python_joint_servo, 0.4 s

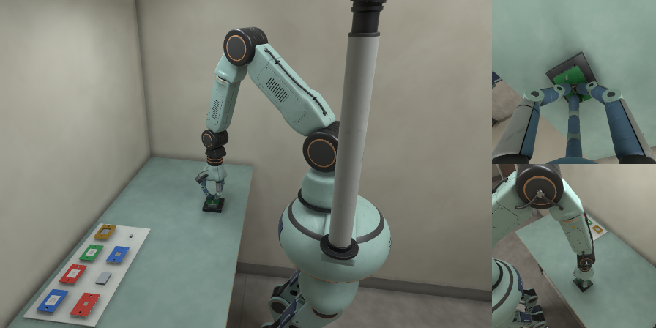R joints 18 41 119 7 15 23, 386 -128 48, 0 0 -100, 68 -73 0, 13, tips 0 -14 146, 12 7 146, -12 7 146. Torso joints 307. Base. Camera -17 833 739, 25 -85 -46, -95 -31 5
arm.servo_j([0.307, 0.723, 2.076, 0.125, 0.255, 0.397])
arm.gripper.move(0.013)
arm.move_thumb(0.000, -0.014, 0.146)
arm.move_index(0.012, 0.007, 0.146)
arm.move_middle(-0.012, 0.007, 0.146)
torso.move(0.307)
base.move(0.000, 0.000, 0.000)

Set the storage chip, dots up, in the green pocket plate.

arm.servo_j([0.292, 0.724, 2.076, 0.120, 0.254, 0.417])
arm.gripper.move(0.015)
arm.move_thumb(0.000, -0.016, 0.147)
arm.move_index(0.012, 0.007, 0.147)
arm.move_middle(-0.013, 0.008, 0.147)
